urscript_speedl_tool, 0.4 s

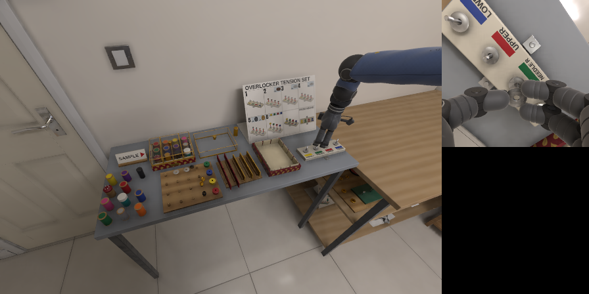R 475 593 658, -1 100 0, -46 0 -89, 12, tips 0 -18 158, 15 16 159, -15 16 160. Base. Head 4 43. Camera 660, 0 69 73, 100 1 0

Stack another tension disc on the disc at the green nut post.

speedl(in_tool([0.007, 0.003, 0.006, 0.00, 0.00, 0.00]), a=5)
rq_move(241)
set_thumb([0.000, 0.000, 0.000])
set_index([0.000, 0.000, 0.000])
set_middle([0.000, 0.000, 0.000])
set_base([0.000, 0.000, 0.000])
set_head([0.00, 0.00])
